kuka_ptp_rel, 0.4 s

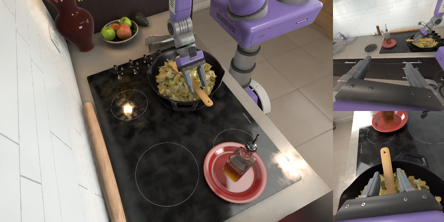R joints 68 24 -12 135 99 43 2, 235 -458 75, 67 0 -74, 1 -100 0, 46. L joints 10 18 -1 117 59 61 28, 434 78 322, 18 -91 -38, -94 -5 -33, 94. Torso joints 364. Camera 657 -731 670, -52 17 -84, 40 91 -7

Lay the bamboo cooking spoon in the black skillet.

R: PTP_REL {A1 -2.32, A2 -12.09, A3 -0.95, A4 0.64, A5 -13.42, A6 -3.29, A7 17.03}
R: GRIP(74.4)
L: PTP_REL {A1 -0.05, A2 0.06, A3 0.02, A4 -0.05, A5 0.01, A6 -0.06, A7 0.04}
